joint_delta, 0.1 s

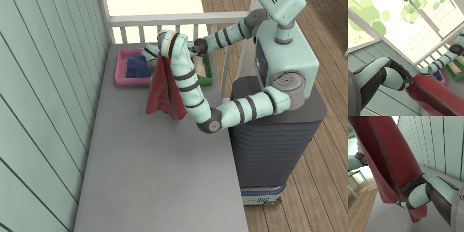R joints 63 17 -22 66 132 -99 38, 505 41 218, -73 52 -44, 58 81 0, 20, tips 13 23 105, 18 56 105, 3 55 105. L joints 82 35 -1 88 127 -119 29, 513 98 472, 13 -39 -91, -28 87 -41, 0, tips 13 -34 103, 17 -45 104, 4 -44 104. Torso joints 237. Base. Camera 482 920 1067, 0 -65 -76, -100 2 -2

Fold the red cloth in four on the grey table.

R492495493518497503505499t500500500i500500500m500500500 Lt501490496i500507497m500503499 B500500500
